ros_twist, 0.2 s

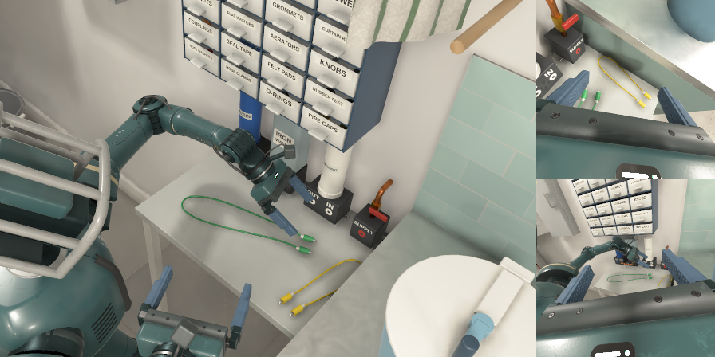R 313 -132 454, 32 94 -7, 95 -32 4, 110. L 524 217 193, 66 -40 -63, -44 -89 10, 110. Base. Camera 316 -580 1149, 11 68 -72, 99 -9 7

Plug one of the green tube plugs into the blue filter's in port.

right_twist: {linear: {x: 0.000, y: 0.000, z: 0.000}, angular: {x: 0.00, y: 0.00, z: 0.00}}
right_gripper: {position: 0.110}
left_twist: {linear: {x: 0.033, y: 0.032, z: -0.134}, angular: {x: 0.19, y: 0.13, z: 0.02}}
left_gripper: {position: 0.110}
cmd_vel: {linear: {x: 0.000, y: 0.000}, angular: {z: 0.00}}
